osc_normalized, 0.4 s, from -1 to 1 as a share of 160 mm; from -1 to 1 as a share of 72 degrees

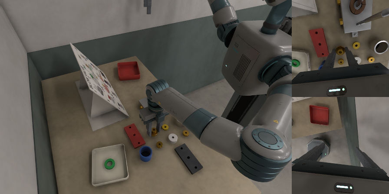R 522 -500 346, 0 0 -100, 0 -100 0, 128. L 591 216 32, 0 0 -100, -94 -34 0, 39. Base. Camera 705 638 694, -12 -70 -71, -99 15 2

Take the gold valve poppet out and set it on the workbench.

[0.000, 0.000, 0.000, 0.000, 0.000, 0.000, -1.00, 0.001, 0.002, -0.032, 0.000, 0.000, 0.000, 0.48, 0.000, 0.000, 0.000]
